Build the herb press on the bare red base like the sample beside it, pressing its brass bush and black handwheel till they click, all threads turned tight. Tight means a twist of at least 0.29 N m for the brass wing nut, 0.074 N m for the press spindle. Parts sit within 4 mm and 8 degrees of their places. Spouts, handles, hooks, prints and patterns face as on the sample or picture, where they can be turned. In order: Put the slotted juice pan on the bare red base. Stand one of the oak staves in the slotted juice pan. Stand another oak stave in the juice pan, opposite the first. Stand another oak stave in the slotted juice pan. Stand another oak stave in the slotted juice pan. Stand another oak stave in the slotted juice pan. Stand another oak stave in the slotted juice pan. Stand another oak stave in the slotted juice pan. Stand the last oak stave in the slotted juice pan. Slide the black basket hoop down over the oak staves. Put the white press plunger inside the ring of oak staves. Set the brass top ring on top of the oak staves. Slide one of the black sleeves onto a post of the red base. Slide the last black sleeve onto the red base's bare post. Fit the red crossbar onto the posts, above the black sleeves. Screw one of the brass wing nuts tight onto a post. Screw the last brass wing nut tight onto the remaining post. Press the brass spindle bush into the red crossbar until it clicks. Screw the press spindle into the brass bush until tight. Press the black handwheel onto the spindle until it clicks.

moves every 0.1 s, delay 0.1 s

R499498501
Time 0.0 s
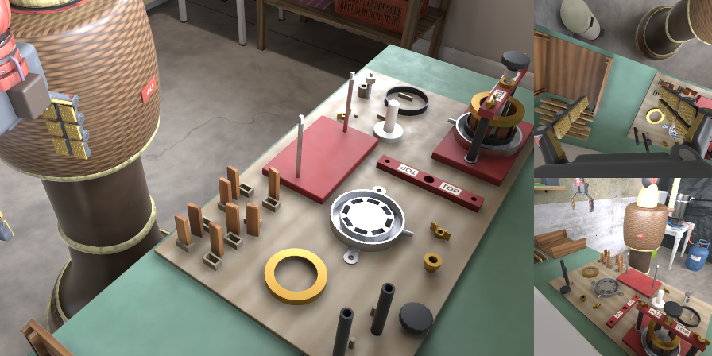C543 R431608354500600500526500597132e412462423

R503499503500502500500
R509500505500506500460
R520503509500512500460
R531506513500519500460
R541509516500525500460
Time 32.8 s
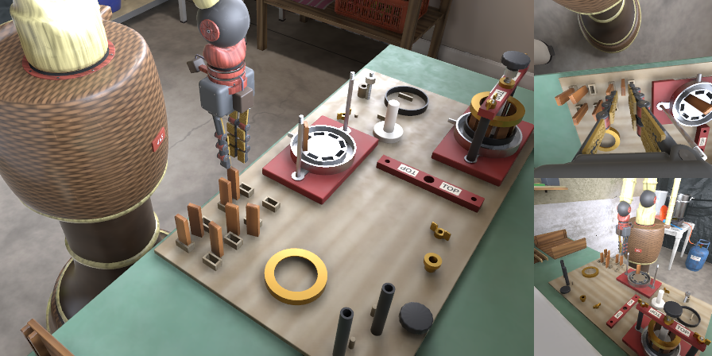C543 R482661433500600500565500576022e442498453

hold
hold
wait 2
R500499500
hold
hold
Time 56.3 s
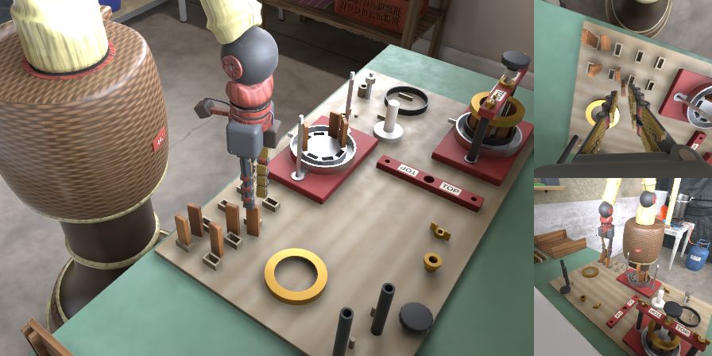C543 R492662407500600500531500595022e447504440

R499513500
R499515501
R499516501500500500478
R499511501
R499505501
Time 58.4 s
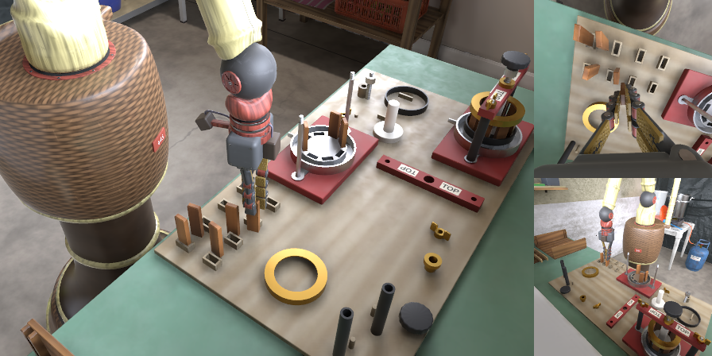C543 R492666408500600500532500595009e449506439

R509458505500498501500
R520469510500495501500
R531483515500493500500
R540497523500491500500
R544504528500489500500
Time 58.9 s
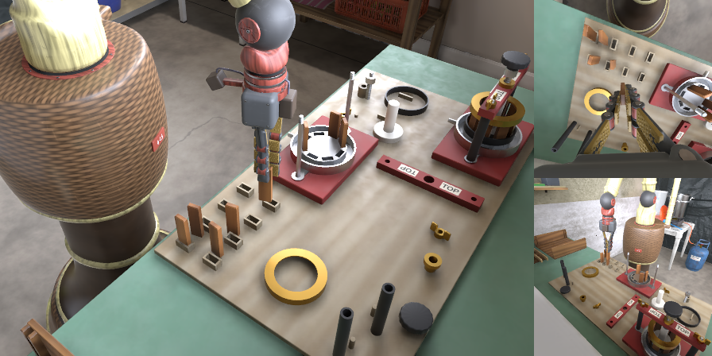C543 R500650411500600500526500597009e445499446

R542507534501488499500
R537507539501487499500
R532507543500487499500
R528507546500488499500
R523507548501488499500
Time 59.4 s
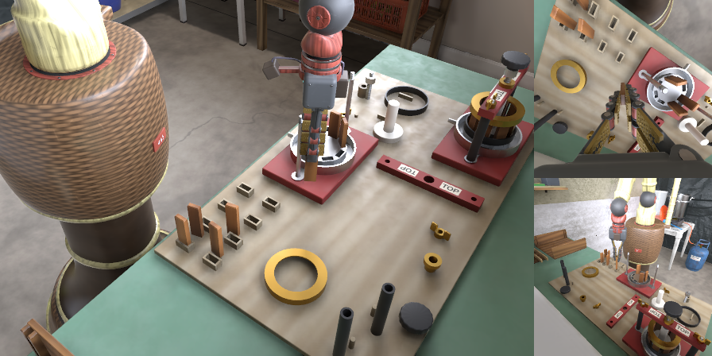C543 R521653429499600499504501600009e458504454

R518507547501489499500
R512507538501491499500
R507507527501494499500
R502505514501497499500
R500503505
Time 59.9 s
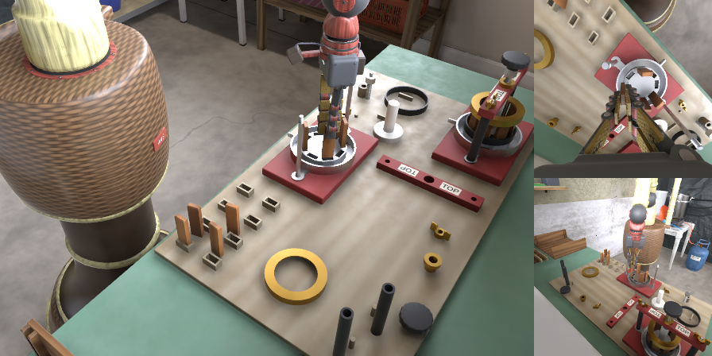C543 R531658451500600499487501599009e465507464

R499501500
hold
hold
R499498500
hold
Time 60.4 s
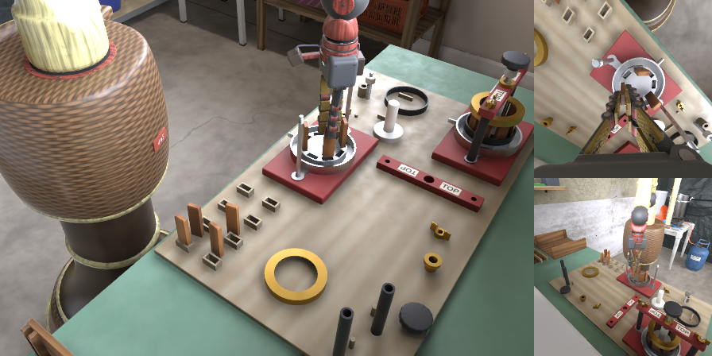C543 R531659452500600500486500599009e466508464

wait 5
R498498498
hold
hold
hold
hold
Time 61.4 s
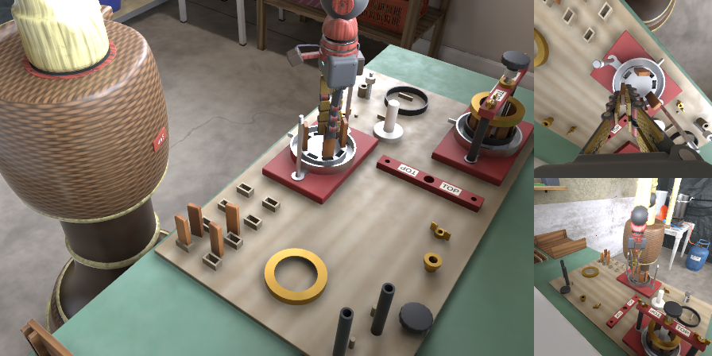C543 R531659452500600500486500599009e466508464

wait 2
R499500499500499500500
R499502499
R499503499
R499503500
R499503500
R499503500
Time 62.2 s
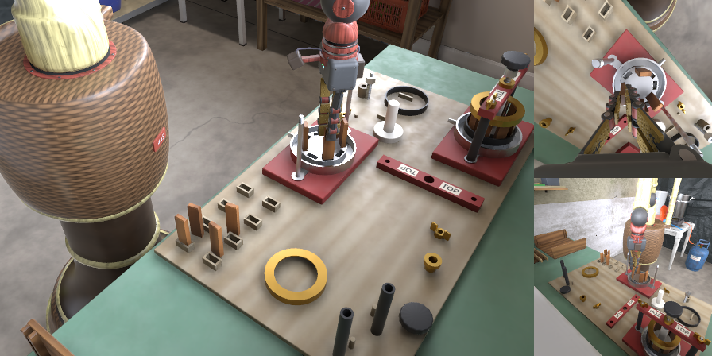C543 R531661452500600500485500599009e467509464

R499503499
R498503499
R498504499
R499504499
R499504499
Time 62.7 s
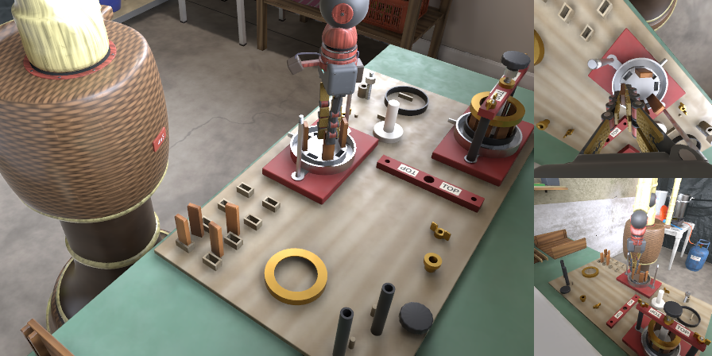C543 R531663452500600500485500599009e468511464

R499503499
R499502500
hold
hold
R499499499501500500510
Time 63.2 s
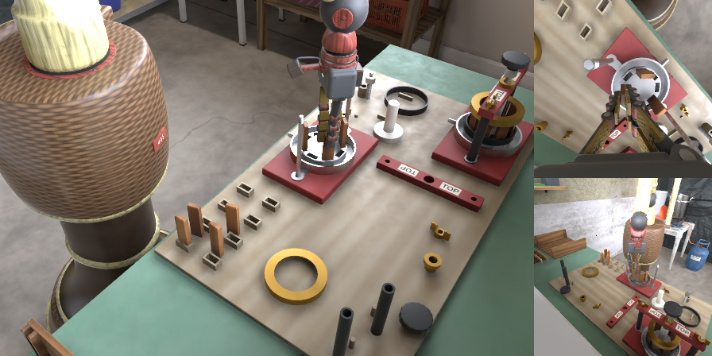C543 R531665452500600500485500599009e469512464

R499499499501500500509
hold
hold
hold
hold
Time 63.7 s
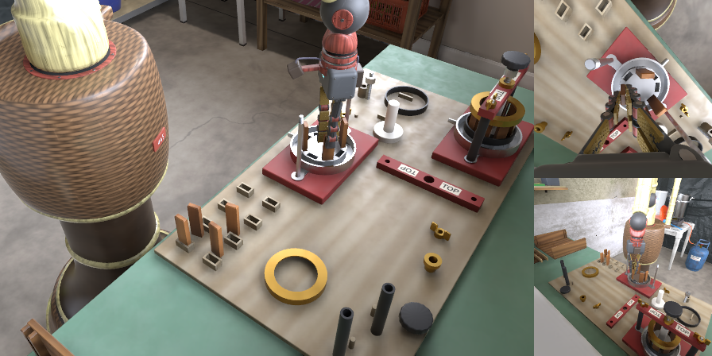C543 R531665452500600500485500599013e469512463

hold
hold
hold
hold
R499497500
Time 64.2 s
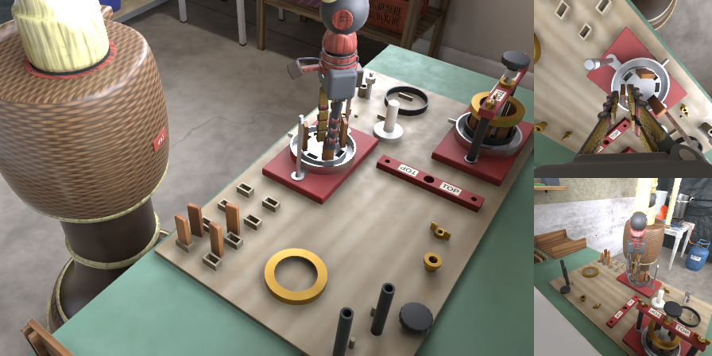C543 R531665452500600500485500599018e469512463

R499494500
R498488499
R498477498
R497467497
R492459494500502500500
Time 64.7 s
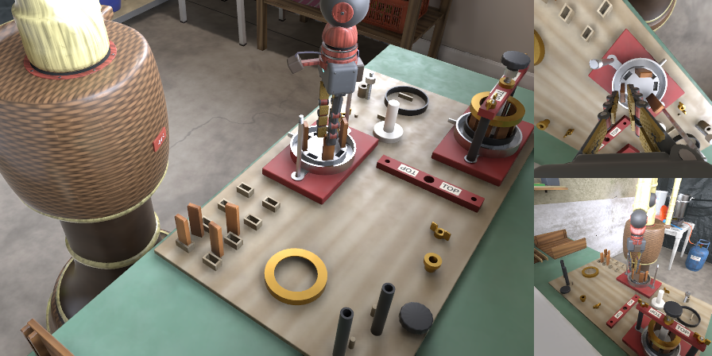C543 R531661452500600500485500599018e466509464

R487457489500504500504
R480460482500506500500
R475466477500508500500
R469478472500510501500
R465488469500511501500
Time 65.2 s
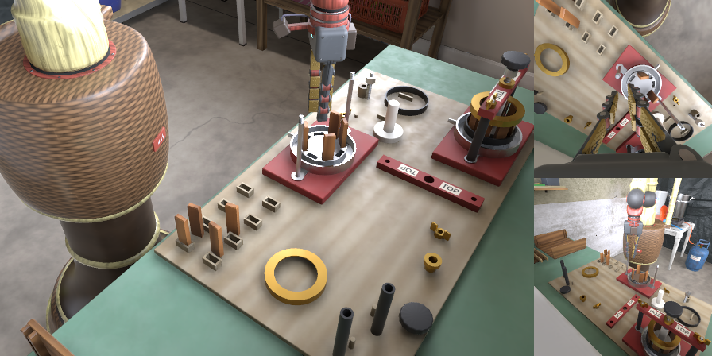C543 R523641445501600500494500600022e451496463

R463500467500512501500
R463509466500512501500
R464517467499511501500
R465522468499511500500
R465524469499511500500
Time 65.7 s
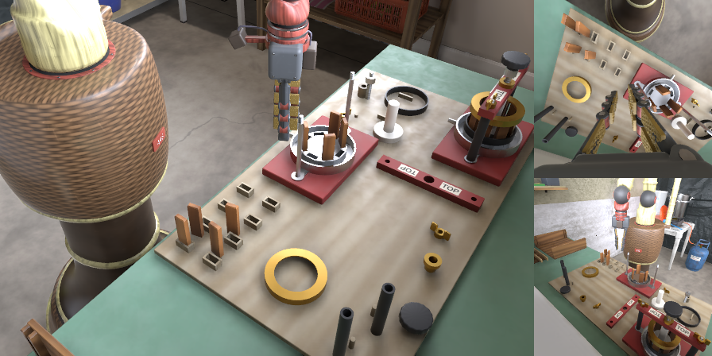C543 R505642428500600501514499599022e442494456

R465525470499511500500
R466524470499510501500
R468524472500510501500
R474521477500508500500
R481518484499506500500
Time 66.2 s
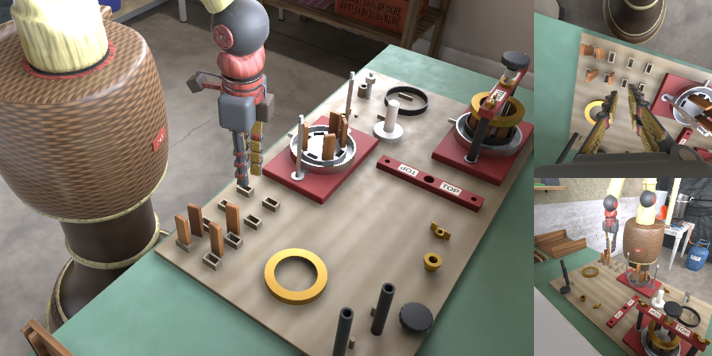C543 R488655412500600501533499594022e441498445

R488511491
R494506498499502501500
R499501500
R500500501499500500500
hold
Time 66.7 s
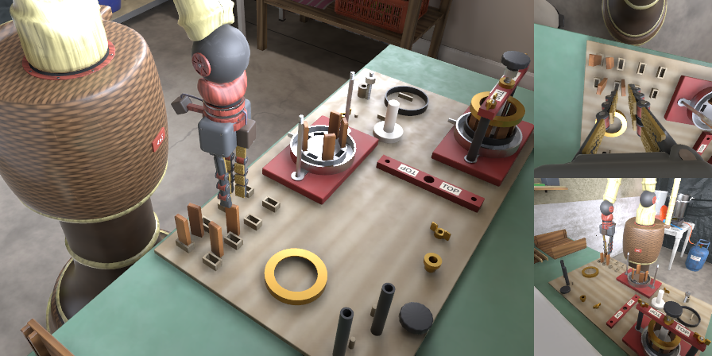C543 R482661407500600500539500592022e442501440

hold
R499498500
hold
R499498501
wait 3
R500503501
R500507501
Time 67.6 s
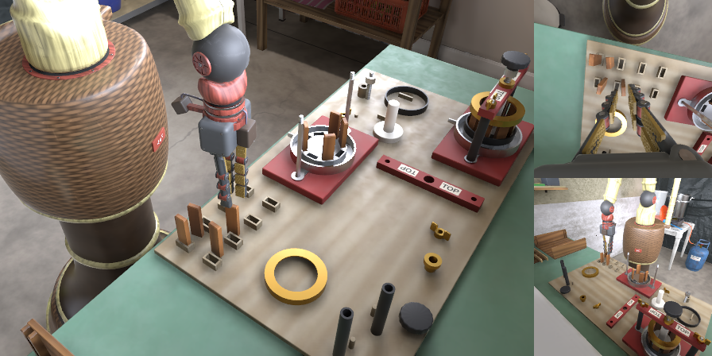C543 R482661407500600500539500592022e442501441

R499511501
R499513501
R499516501
R499516501500500500478
R499511501
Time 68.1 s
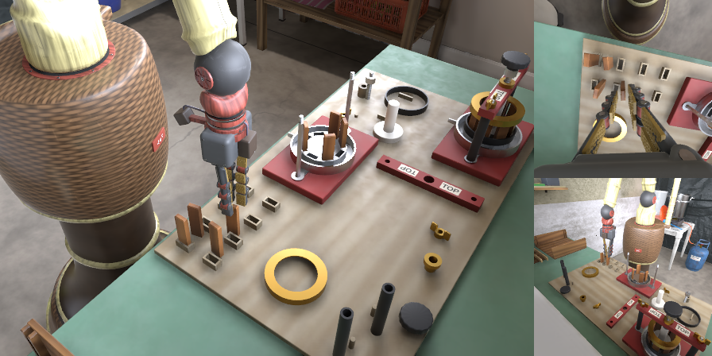C543 R483668408500600500539500592022e445506438

R499504501
hold
hold
hold
R500499500
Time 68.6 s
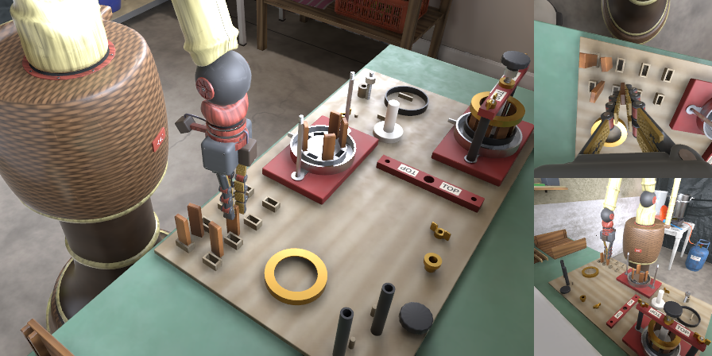C543 R482671408500600500539500592010e447508436

hold
hold
hold
R499494501
R499488501
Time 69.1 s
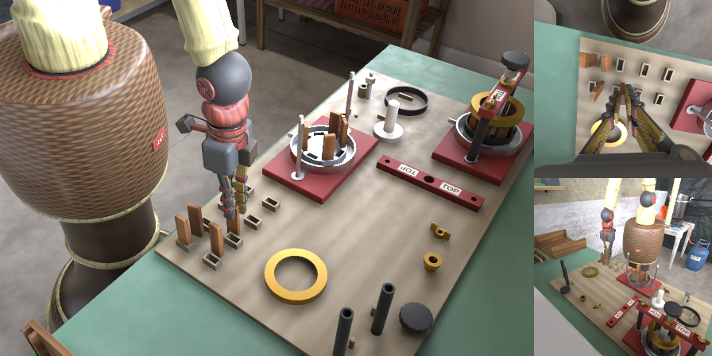C543 R483671408500600500539500592009e447508436

R500478503
R501470508500499500500
R503468518500497500500
R506471529500494500500
R511476539500492500500
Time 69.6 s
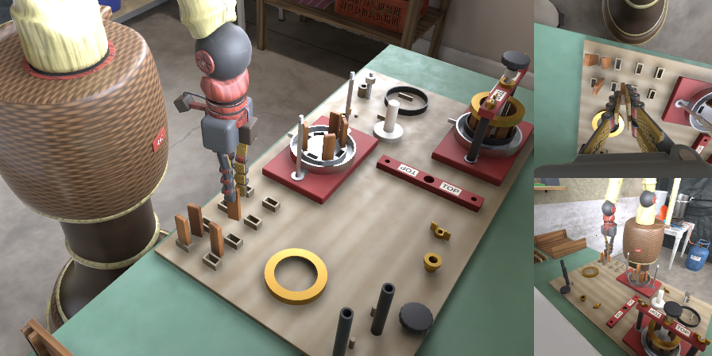C543 R483660411500600500537500593009e441500443

R515481546501491500500
R518484548501491500500
R520485548501490500500
R523485546501490500500
R525485545502490500500
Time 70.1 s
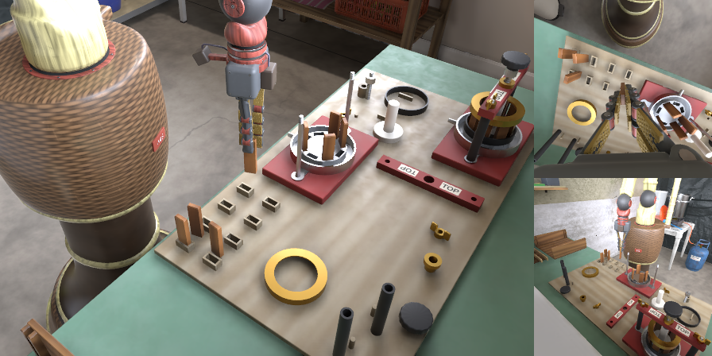C543 R492650434500600499522501598009e439494458

R528484543502490500500
R530484541501489500500
R534485539501490499500
R536488538501490499500
R538492535502490500500
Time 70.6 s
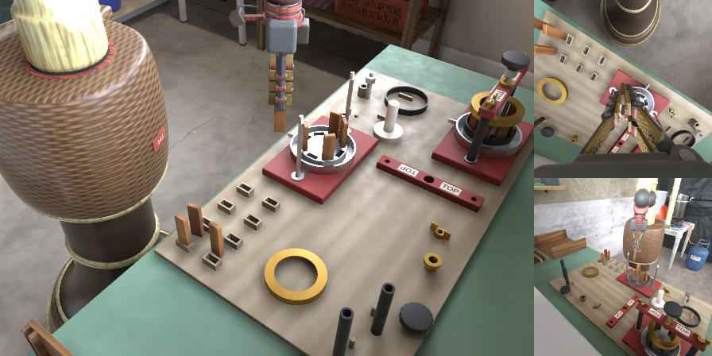C543 R507643456500600499504501600009e442492469

R539496532501490500500
R534506526501492499500
R527517520501493499500
R517527512
R509533505501498499500
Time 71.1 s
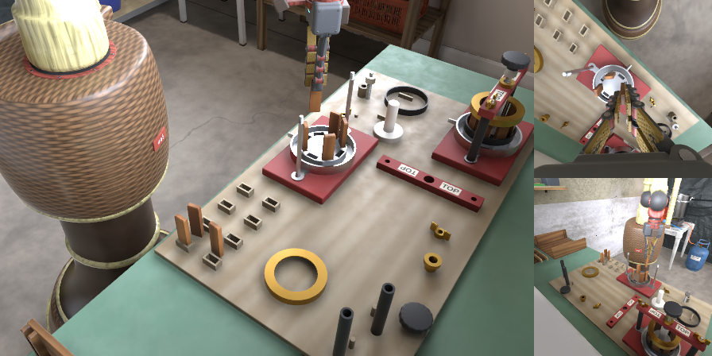C543 R525644472499600500488500599009e454498475

R502530501
R499523499
R498513499
R498506499
R499501499
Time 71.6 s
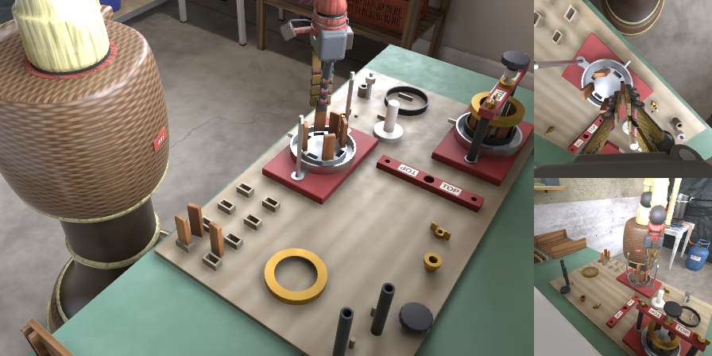C543 R528658474500600500486500599009e463506475

hold
hold
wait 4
R498499499
hold
hold
